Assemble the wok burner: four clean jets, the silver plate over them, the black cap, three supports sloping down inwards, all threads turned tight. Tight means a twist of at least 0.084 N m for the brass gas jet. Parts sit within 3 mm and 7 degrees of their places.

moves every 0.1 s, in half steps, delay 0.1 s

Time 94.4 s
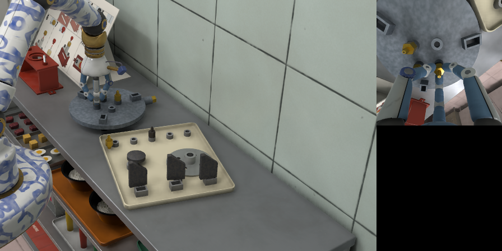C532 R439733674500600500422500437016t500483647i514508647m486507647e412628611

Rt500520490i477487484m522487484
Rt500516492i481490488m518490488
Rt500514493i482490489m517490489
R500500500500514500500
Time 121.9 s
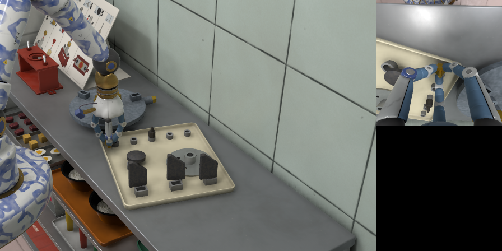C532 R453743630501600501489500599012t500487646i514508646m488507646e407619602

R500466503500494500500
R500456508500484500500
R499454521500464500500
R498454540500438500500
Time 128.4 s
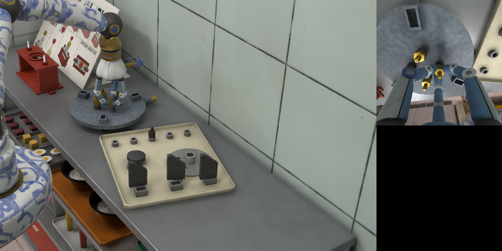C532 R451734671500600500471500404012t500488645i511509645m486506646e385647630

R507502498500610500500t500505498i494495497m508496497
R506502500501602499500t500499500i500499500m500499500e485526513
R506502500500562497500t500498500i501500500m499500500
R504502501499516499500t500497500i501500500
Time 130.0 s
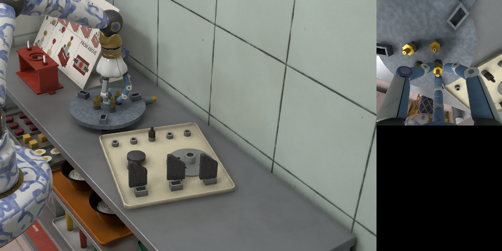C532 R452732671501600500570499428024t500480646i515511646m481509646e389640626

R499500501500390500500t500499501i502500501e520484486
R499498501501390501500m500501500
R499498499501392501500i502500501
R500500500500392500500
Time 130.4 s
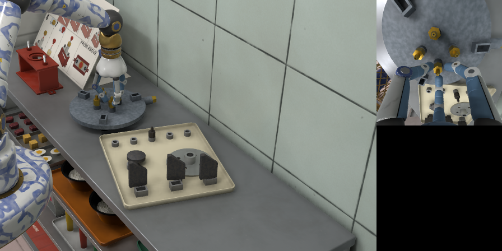C532 R452732671501600501599499511026t500479647i517511646m482510646e396635621

R500500500499390501500i501500500e522488488
R500500500499390501500i501500500
R499500499500390500500
R499500499500390500500
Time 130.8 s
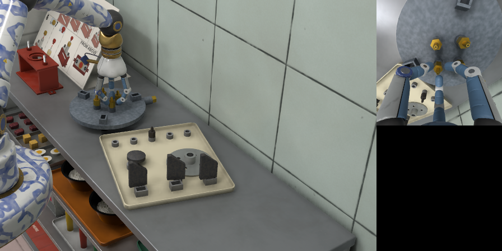C532 R452732671501600500561499579027t500479647i518511647m481511646e401632619

R499498501500390503500
R500500500500390503500e524494487
R500500500500390500500
R497498500500390500500
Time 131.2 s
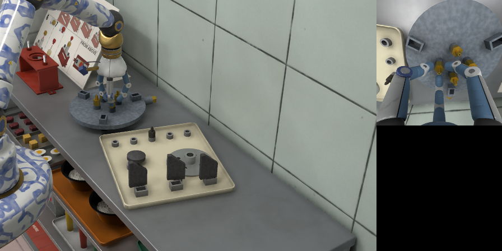C532 R452732671501600500486500599027t500479647i518511647m481511646e406630615

R500498500500390500500
R500500500501390501500
R500500500501390501500
R500500500500392500500e521498490
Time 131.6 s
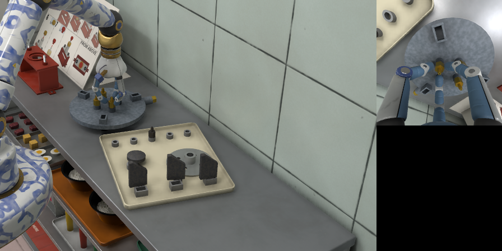C532 R451732671501600500425500566027t500479647i518511647m481511646e410629613

R500500500500390500500
R497500500500390500500
R500500500501394501500
R500502500501404501500t500503500i498499500m502499500
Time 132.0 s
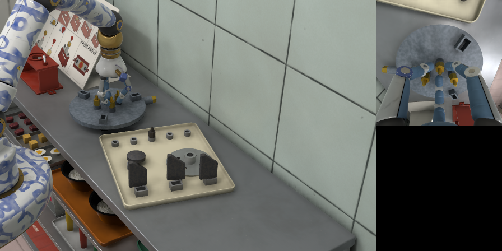C532 R452732671501600500402501483027t500479647i518511647m481511646e417629609

R500506500500426500500t500505500i496497500m504498500
R499508499500450500500t500505500
R499506499500470500500t500505500i495497500m504498500e501502501
R500504500500484500500t500505500i500500499m504498500
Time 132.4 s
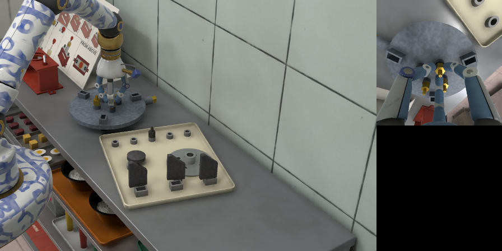C532 R452733670501600500417501444018t500484647i515509647m485509647e420629608

R499502501500494500500t500505500i501500500m504498500
Rt500500499m502499500
Rt500508496i488493495m509494495
Rt500516491i478487487m518489488
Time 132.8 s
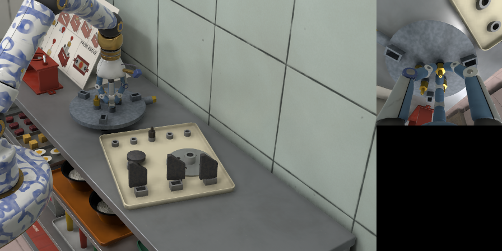C532 R452733671501600500419501442016t500486647i516509647m487508647e420629608

Ri478488487m518489487
R500500500i480489488m517490489
R500500500500514500500
R500500500500542500500
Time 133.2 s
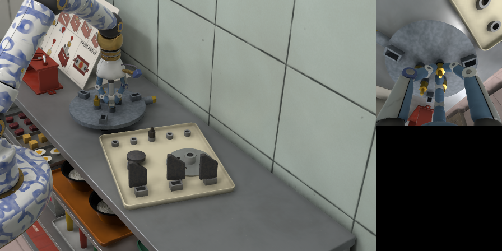C532 R452734671501600500416501445013t500487646i514508646m488507646e420629609

R500500500500570500500
R500500500500594500500i479488487m518489488
R500500500500606500500t500518490i477487485m520488486
R500500500500610500500t500520489i474486483m522486484
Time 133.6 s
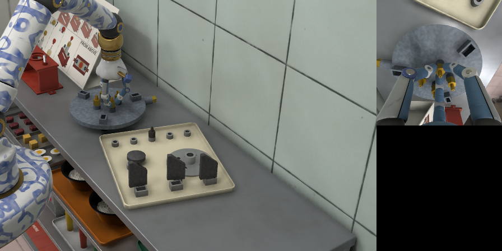C532 R452734671501600500400501505013t500487646i514508646m488507646e416629611

R500500500500610500500t500521488i473486482m523486483e469504517
R500500500499610499500
R499500501499612499500
R500500503500610500500
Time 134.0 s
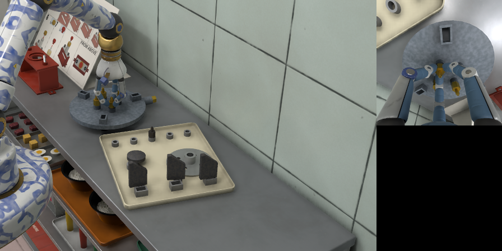C532 R452734670501600500427501568012t500487646i514508646m488507646e411630613

R500500503500610500500
R500500503500610500500
R500500503501612499500
R501500504500612497500e469510520
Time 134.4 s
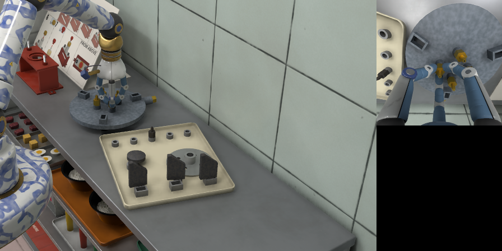C532 R451734670500600500499500600012t500487646i514507646m488507646e406631616

R501500504499610499500
R503500503500610500500
R504500504501610499500
R504500504501610499500e471518519
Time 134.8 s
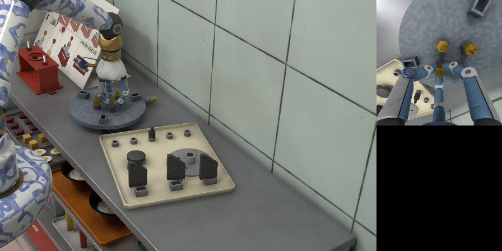C532 R451734670500600500578500562012t500486646i513507646m488506646e399634620

R504500504500612497500
R506500503500612497500
R506500503501610499500i476486483
R506500503501610499500
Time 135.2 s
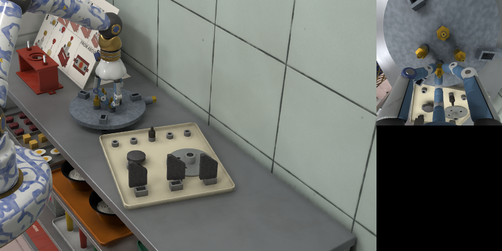C532 R451734670500600500599500486012t500486647i513507646m487506646e394637623

R509500503500610497500
R509500503500612497500e476526519
R509500503500612497500m526488482e476528519
R507500501501610499500e479526516
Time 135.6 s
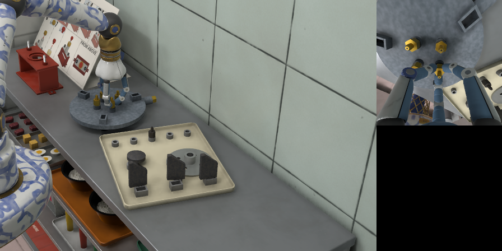C532 R451734671501600500558500419012t500487646i512508646m486506646e389642627

R508500500501610499500
R508500500499610499500
R508500500499612499500t500521487i478484483m526488482
R508498500500610497500e483526514
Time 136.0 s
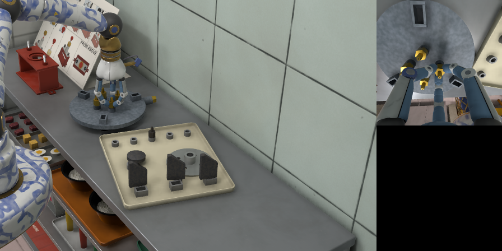C532 R451734671500600500481500402012t500487646i512509646m487507646e385646629

R508498500501610499500t500511495i488491493m514493493
R508498500500612500500t500499500i499500500m500499500
R507498498500586500500i500499500m499499500
Rt500497500i501499499m499499499e494514506
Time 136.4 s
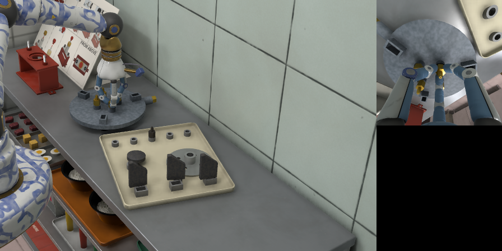C532 R451734671500600501420501440016t500487646i513511647m485509647e382651631

R504498499499498499500t500497500i501499499m499499499
R503494500499474499500t500496500i502500499m499499499
R501490499500450500500t500494500i505501499m497501499
R501492499500424500500i505501500
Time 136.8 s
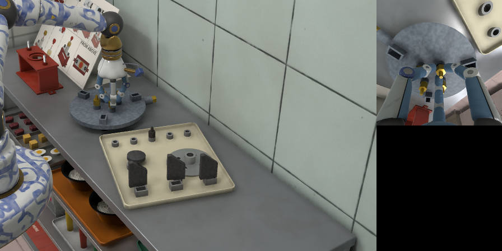C532 R451733671501600500430501429022t500482646i516511646m482509646e382650631

R501496499500404500500i503500501m498502500
R500498500499396501500e513480490
R499500499499392501500m500502500
R499500499500390500500t500499501
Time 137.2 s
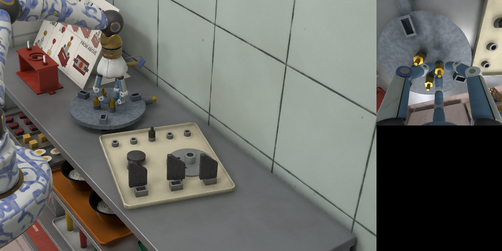C532 R452732671501600500496500400028t500479646i519511647m480511646e386645629

R500500500500390500500m501500501
R500500500500390500500m501499500e517480488
R500500500500390500500m501499500
R499500499500390500500
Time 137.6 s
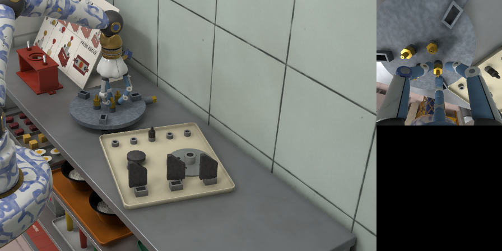C532 R452732671501600500569499428028t500478647i519511647m481511647e389640626

R499498499499390501500
R500498500499390501500e522484486
R500500500500390500500
R500500500501390501500
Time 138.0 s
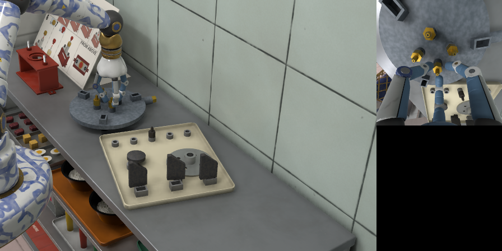C532 R452732671501600500600499500028t500478647i519511647m481511647e394636623

R499500499500390503500
R500498500499390501500e521488487
R499498501500392500500
R497500500500390500500
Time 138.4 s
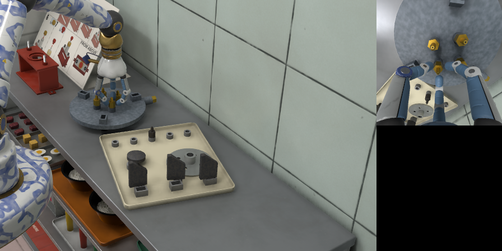C532 R451732671501600500569499572028t500478647i519511647m481511647e399633619

R499500499500390500500
R500500500500390503500
R500500500500390503500e524492487
R500500500500392500500
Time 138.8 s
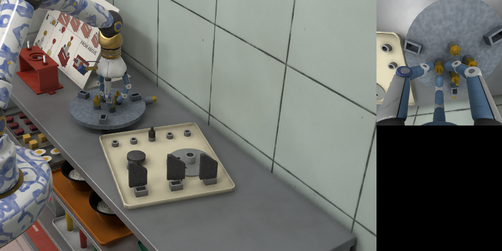C532 R452732671500600500496500600028t500478647i519511647m481511647e405631616

R499498501500390500500
R500498500500390500500
R500500500501392501500
R499500499501392501500
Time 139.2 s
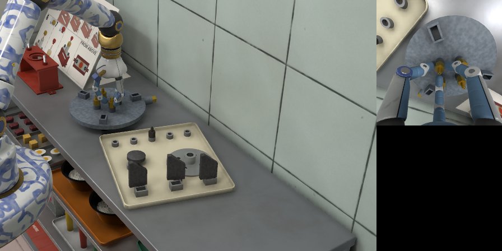C532 R452732671501600500425501567027t500478647i519511647m481510646e411629613

R499500499500390500500e521498487
R500498500500390500500
R499500501500392500500
R500502500500398500500
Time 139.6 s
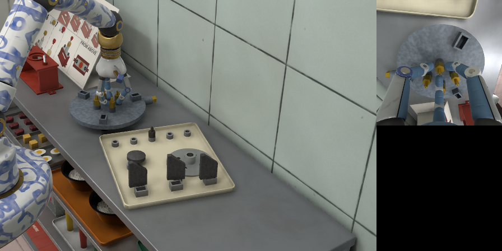C532 R452732671501600500400501503027t500478647i519511647m482510646e414629611

R499504499501414501500t500506500i495497500m504498501
R500506500501436501500m504498501
R500506500500460500500t500506500i495497500m505497500e504504501
R500506500500478500500t500506499m506497499
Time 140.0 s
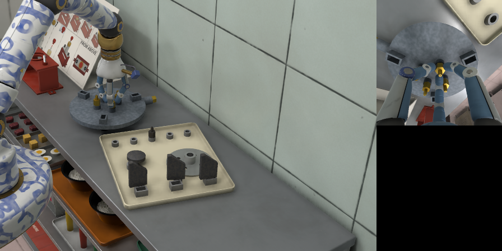C532 R452734671501600500415501447018t500484647i515509647m485509647e419629609

R499504501500490500500t500506499i499499499m506497499
R500502500t500501499i497498498m502499499
Rt500508496i487492493m511494494
R499502499500500500500t500516491i477486486m520488486
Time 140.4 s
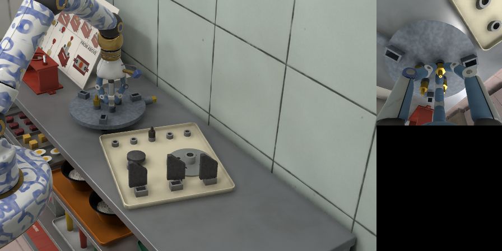C532 R452734671501600500418501443016t500486647i515509647m487508647e419630609

Ri478487487
R500500500500516500500t500515492i480488488m518490488
R500500500500542500500m518490489
R500500500500570500500
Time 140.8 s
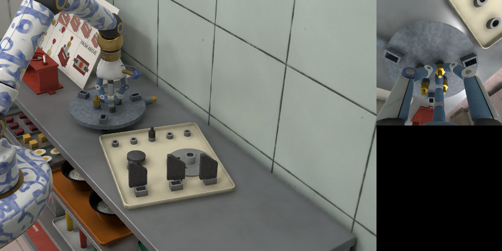C532 R452734671501600500414501450013t500487646i514508646m488507646e419630609

R500500500500592500500t500516492i479488487m519489488
R500500500500606500500t500518490i477487485m522488486
R500500500499610499500t500520488i474485482m524487483
R500500500499610499500t500521488m525486482e469504520
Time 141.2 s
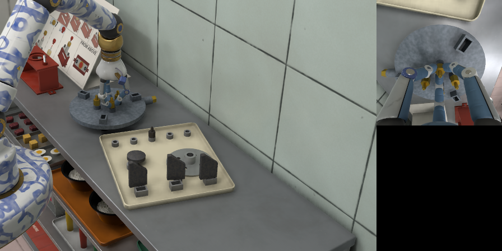C532 R452734670501600500403501526013t500487646i514508646m488507646e414630612

R500500500500610500500
R500500500500610500500i473485481
R500500500500610500500
R500500503500610500500
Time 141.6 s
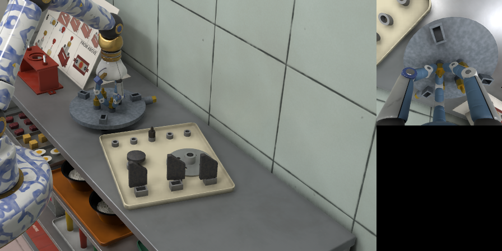C532 R452734670501600500443500582012t500487646i514508646m489507646e410630614

R500500503500612500500e471510519
R500500503499612499500
R500500503499610499500
R503500503501610499500
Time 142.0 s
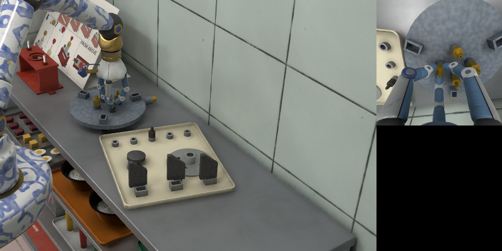C532 R451734670501600500530500595012t500486646i514507646m488506646e403632618

R503500503501612499500
R503500503500610497500e471516519
R504500504499610499500
R504500504501612499500i474486482
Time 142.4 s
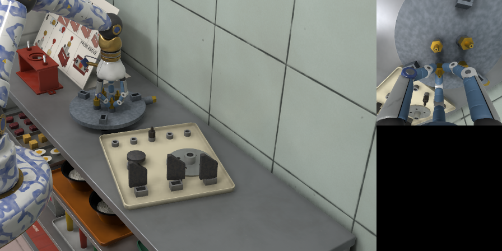C532 R451734670501600500585500553012t500486646i513507646m488506646e398634621

R506500503501612499500
R506500503501610499500e473522519
R506500503500610497500
R507500504500610497500
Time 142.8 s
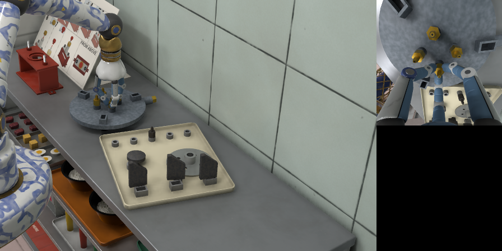C532 R451734670500600500597500476012t500486646i513507646m488505646e393638624

R509500503500612497500
R509500503501610499500i476485483m526488482
R507500501501610499500
R508500500499612499500e480530517
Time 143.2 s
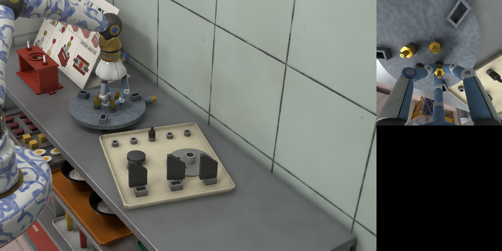C532 R451734671500600501540500408012t500487646i511509646m486505646e388643627

R508500500499612499500t500521487i478483483m528489481
R508500500500610497500
R508500500500610497500
R508498500501610499500t500511495i488490493m515493492e487526513
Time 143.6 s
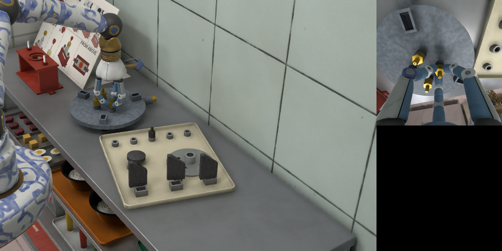C532 R451735671501600500461500408012t500488646i512509646m487507646e384648630

R508498500501610499500t500499500i499500500m500499500
R507498498500584500500i500499500m499499500
Rt500498500i501500499m499499499
R504498499499498499500t500497500i501499499m499499499
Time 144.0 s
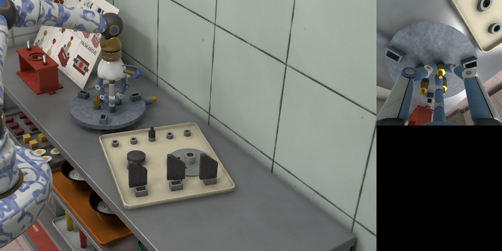C532 R451734671500600501417501444017t500486646i514512647m484509647e382652632

R504494499499474499500t500496500i502500499m499499499
R501492499500450500500t500494500i505500499m497501499
R501492499500424500500i505500499m498502499e507484493
R501496499500406500500i503500500e510484493
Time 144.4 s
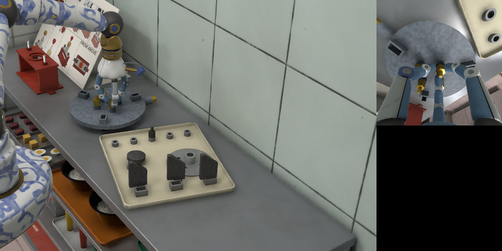C532 R452733671501600500441501419025t500480646i518511646m481509646e383649631

R499498499499398501500t500498501m500502500
R499498499499394501500
R500500500500392500500m501501500
R500500500500392500500m501500500
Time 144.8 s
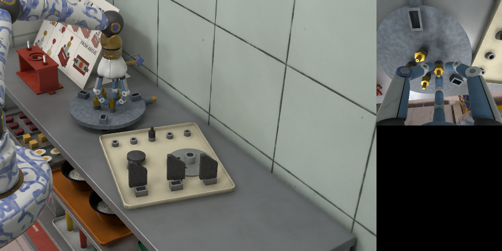C532 R452733671501600500514500401028t500478647i519511646m481511646e386644628

R500500500500394500500e514480488
R500500500500394500500
R499500499500392500500
R500498500500392500500
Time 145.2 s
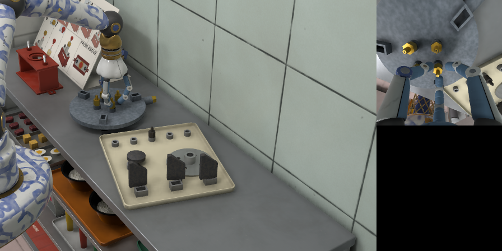C532 R452733671501600500580499440028t500478647i519511646m481511646e390640625

R499498499499394501500e520484486
R500500500499394501500
R500500500501394501500
R500498500501392501500
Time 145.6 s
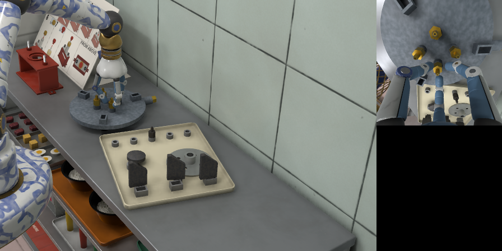C532 R452733671501600500599499513028t500478647i519511646m481511646e395636622

R499500499499392501500e521486487
R499500501500394500500i501499501
R499500501500394500500
R499500499500394500500
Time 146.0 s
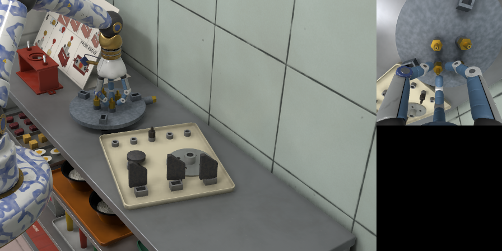C532 R451733671501600501568499573028t500478647i519511647m481511646e399634620

R500502500499398501500e521494490
R500502500499414501500t500506500i495497500m504498501
R500506500500438500500
R500508500500462500500t500506500i495497500m504497500
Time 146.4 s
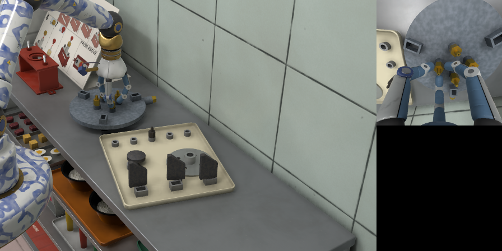C532 R452733671501600500503500600021t500482647i516509647m484510647e404632617

R500506500500478500500t500501499i494497499m506496499
R500504500500488500500t500500499i499499499
Rm505497500
Rt500502499i497498498m501499499
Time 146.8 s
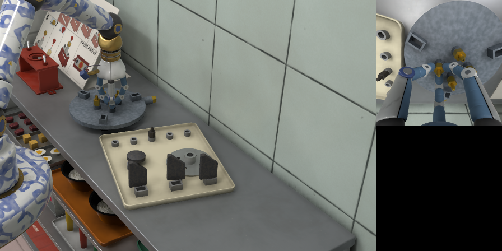C532 R451734671501600500491500600016t500482647i514508647m488507647e405631617

Rt500510496i487492494m510494494
Rt500518491i478487486m519489486
R501502499500516500500t500516492i480488487m518490488
R501500499500542500500i481488488
R501500499500570500500t500515492i479487487m518489488
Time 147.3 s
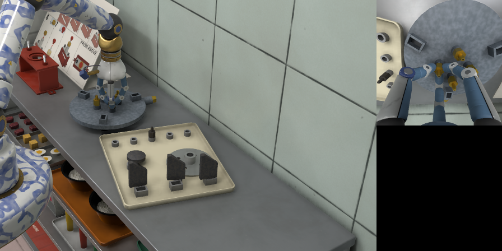C532 R451734671501600500505500600013t500484646i513508646m489506646e404632617

R500500500500596500500t500517491i477486485m521488486
R500500500500610500500t500519490i475485483m523487484e471514519
R501500501501614499500t500520489i474484481m524486482
R501500501500614497500
